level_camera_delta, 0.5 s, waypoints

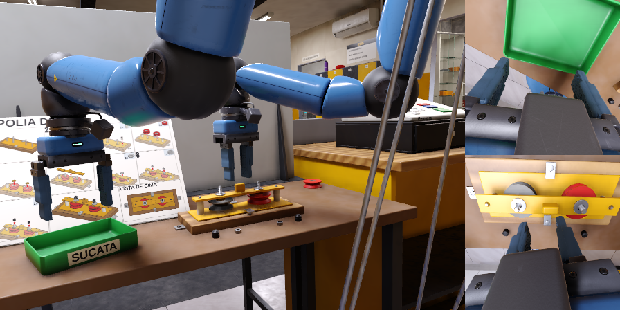R 6 135 775, -1 100 0, 81 0 59, 39. L -278 143 584, 0 100 0, 68 0 73, 94. Base. Camera 245, -1 12 99, 100 5 0

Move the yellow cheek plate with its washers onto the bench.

R502523521500524499500 L500500500 B500500500
